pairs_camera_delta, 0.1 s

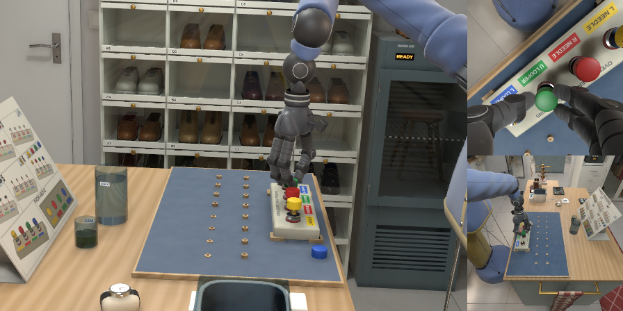R 141 51 1634, -4 96 29, -70 18 -69, 23, tips 0 -24 177, 15 20 177, -15 23 179. Camera 610, 4 -96 -29

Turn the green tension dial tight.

position x=-1 y=+0 z=+1 rotation rx=+0.6 ry=-1.0 rz=-0.2 grip=+4 thumb thumb_x=+0 thumb_y=-3 thumb_z=+0 index index_x=+0 index_y=+3 index_z=+0 middle middle_x=+0 middle_y=+3 middle_z=+0
